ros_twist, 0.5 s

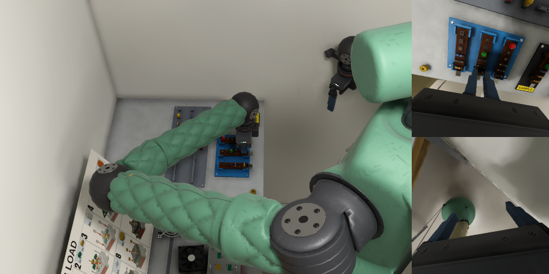R 424 -465 978, 1 1 -100, 1 -100 -1, 110. L 568 -145 901, 0 0 -100, 63 -78 0, 15. Base. Camera -105 630 2359, 44 -40 -80, -73 -68 -6

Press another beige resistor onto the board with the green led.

right_twist: {linear: {x: 0.000, y: 0.000, z: 0.000}, angular: {x: 0.00, y: 0.00, z: 0.00}}
right_gripper: {position: 0.110}
left_twist: {linear: {x: -0.002, y: 0.000, z: -0.008}, angular: {x: 0.00, y: 0.00, z: 0.00}}
left_gripper: {position: 0.009}
cmd_vel: {linear: {x: 0.000, y: 0.000}, angular: {z: 0.000}}
